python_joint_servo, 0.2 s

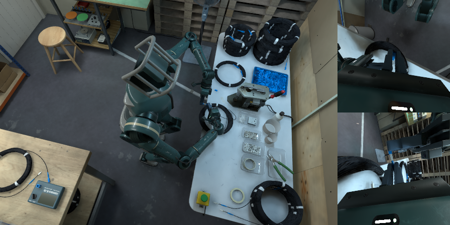R joints 47 9 -64 77 -66 61 -159, 376 166 832, -40 87 -27, -1 29 96, 5. L joints 61 72 -73 131 93 -64 -123, 325 172 837, -1 -48 -88, -5 88 -48, 8. Torso joints 311. Base. Camera 276 -542 2053, -11 43 -90, 97 24 0
right.servo_j([0.819, 0.153, -1.114, 1.349, -1.156, 1.062, -2.780])
right.gripper.move(0.005)
left.servo_j([1.062, 1.252, -1.269, 2.291, 1.628, -1.118, -2.145])
left.gripper.move(0.008)
torso.move(0.311)
base.move(0.000, 0.000, 0.000)

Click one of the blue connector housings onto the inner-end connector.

right.servo_j([0.819, 0.153, -1.110, 1.348, -1.148, 1.069, -2.780])
right.gripper.move(0.000)
left.servo_j([1.063, 1.252, -1.265, 2.297, 1.607, -1.112, -2.150])
left.gripper.move(0.000)
